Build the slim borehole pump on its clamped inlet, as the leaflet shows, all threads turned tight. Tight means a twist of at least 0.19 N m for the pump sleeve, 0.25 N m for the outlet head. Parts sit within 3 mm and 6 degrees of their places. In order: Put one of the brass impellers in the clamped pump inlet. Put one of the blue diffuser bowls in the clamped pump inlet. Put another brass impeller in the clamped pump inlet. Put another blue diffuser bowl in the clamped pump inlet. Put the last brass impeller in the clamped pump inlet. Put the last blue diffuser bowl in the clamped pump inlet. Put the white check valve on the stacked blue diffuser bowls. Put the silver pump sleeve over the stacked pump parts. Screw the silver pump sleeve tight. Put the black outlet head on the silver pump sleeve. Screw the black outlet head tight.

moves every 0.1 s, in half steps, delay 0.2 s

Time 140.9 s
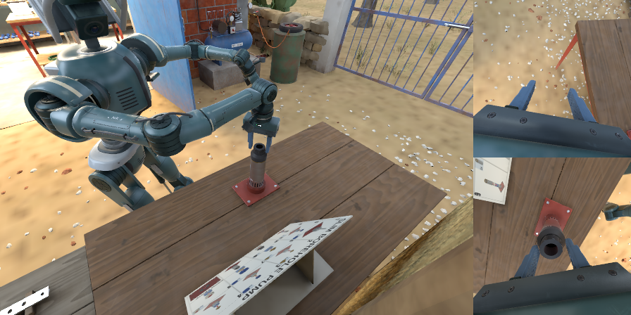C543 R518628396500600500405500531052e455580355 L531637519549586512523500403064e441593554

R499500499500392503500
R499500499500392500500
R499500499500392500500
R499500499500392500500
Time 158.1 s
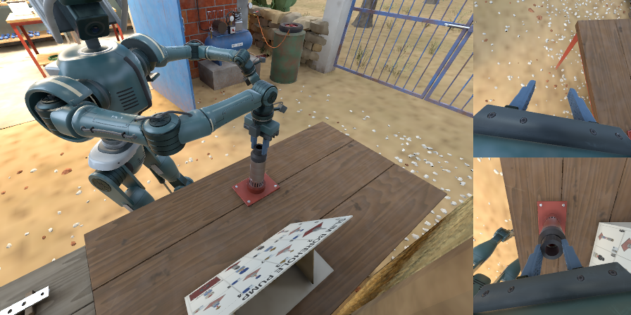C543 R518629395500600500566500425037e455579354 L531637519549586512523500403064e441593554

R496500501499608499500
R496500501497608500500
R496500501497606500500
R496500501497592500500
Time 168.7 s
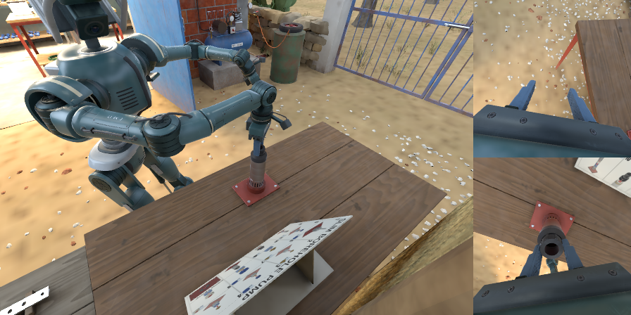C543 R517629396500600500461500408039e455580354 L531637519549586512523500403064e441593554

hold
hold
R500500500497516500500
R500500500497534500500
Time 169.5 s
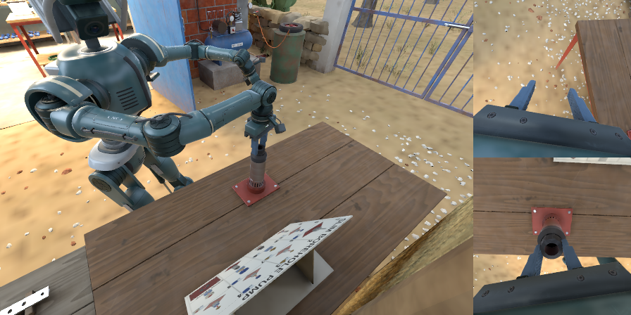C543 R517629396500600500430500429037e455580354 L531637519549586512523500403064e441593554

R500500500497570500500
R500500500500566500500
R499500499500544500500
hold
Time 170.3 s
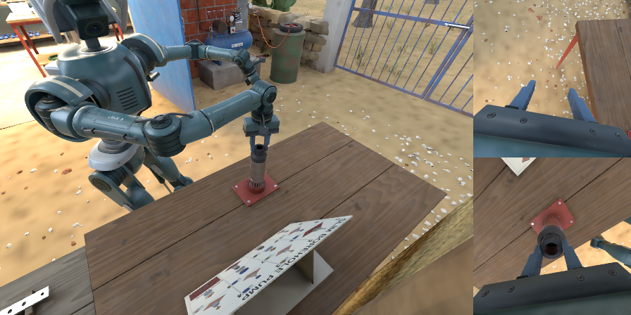C543 R518629396500600500402500481037e455580354 L531637519549586512523500403064e441593554

hold
hold
hold
R500498500
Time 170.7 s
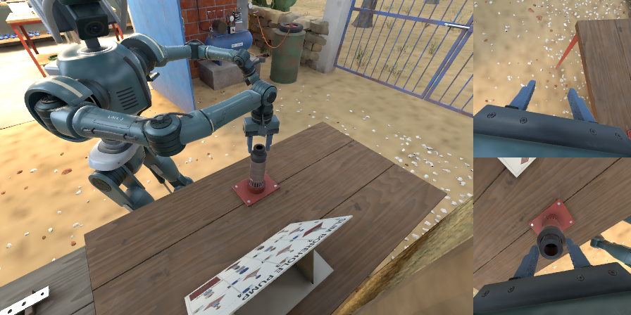C543 R517629396500600499401500483054e455580355 L531637519549586512523500403064e441593554

hold
hold
hold
R500480500500490497500
R500460500500480494500
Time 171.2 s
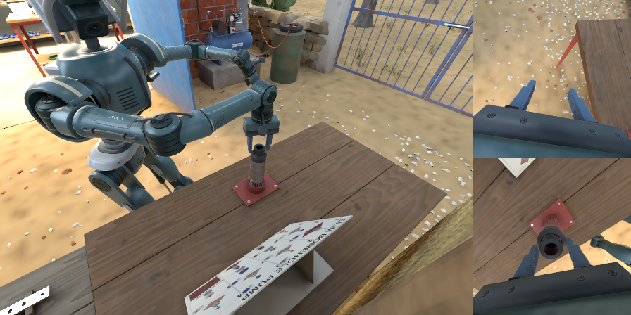C543 R518629396500600499401500483054e455580355 L531637519549586512523500403064e441593554

R497446497499472493500
R492446494499468493500
R485450490497466491500
R478456486497466491508
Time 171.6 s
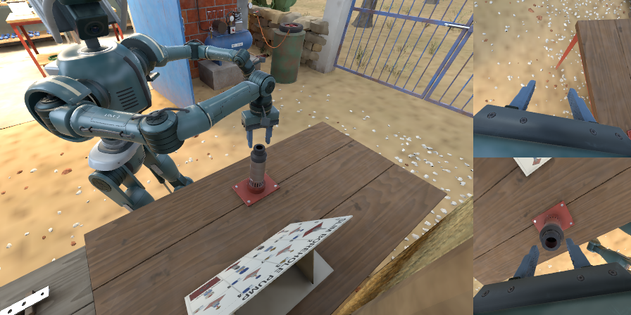C543 R517621396504600499405503468054e455576353 L531637519549586512523500403064e441593554

R469462483497466491500
R461470480499466493511
R451478475499466493500
R447484471499466493506
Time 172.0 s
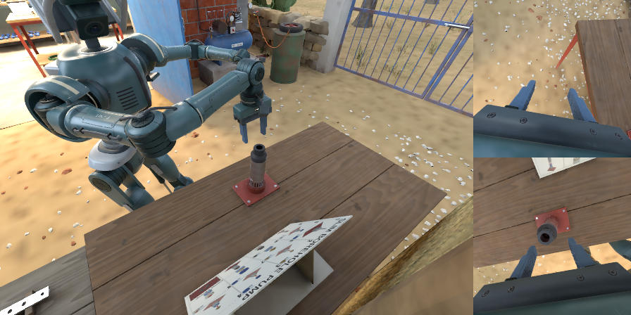C543 R512612392511599499417509445066e452572345 L531637519549586511523500403064e441593554

R442488470499466493500
R442492470497468494505
R449496474497472494500
R461498480499478496500
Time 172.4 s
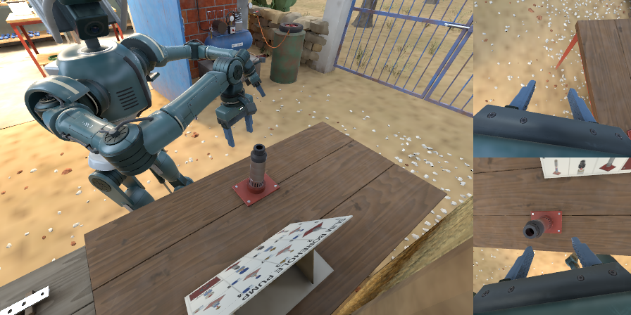C543 R500608386517598501434512426079e444572332 L531637519549586511523500403064e441593554

R476498490499488499500
hold
R500500500
hold
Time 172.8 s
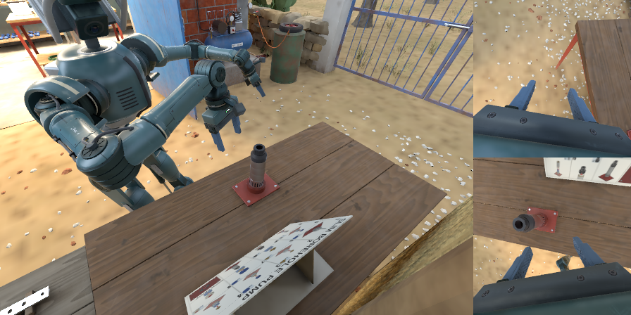C543 R493607383520598502445513418080e438573324 L531637519549586512523500403064e441593554

hold
hold
hold
hold
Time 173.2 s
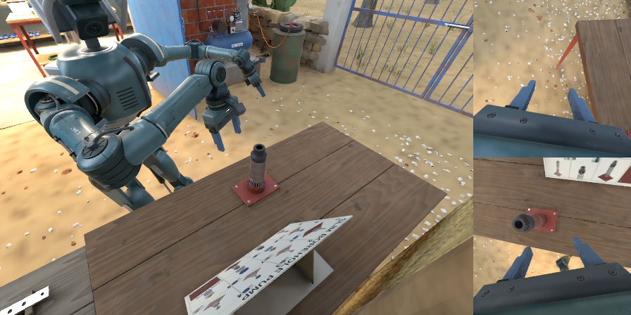C543 R493608383520598502444513418080e438573324 L531637519549586512523500403064e441593554

hold
hold
hold
hold
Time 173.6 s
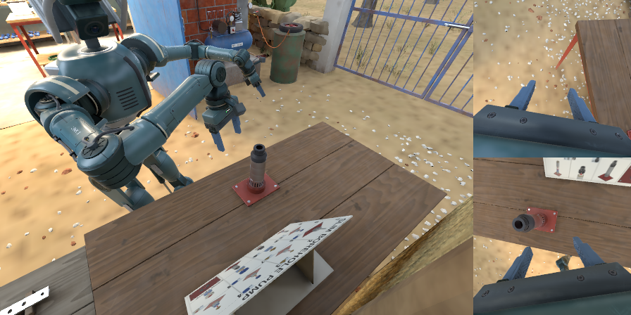C543 R493608383520598502444513418080e438573324 L531637519549586512523500403064e441593554

hold
hold
hold
hold
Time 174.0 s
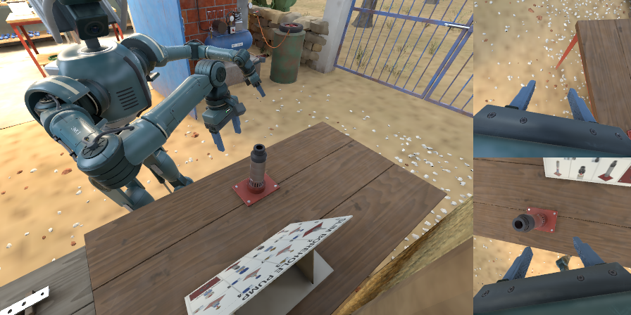C543 R493608383520598502444513418080e438573324 L531637519549586512523500403064e441593554

done
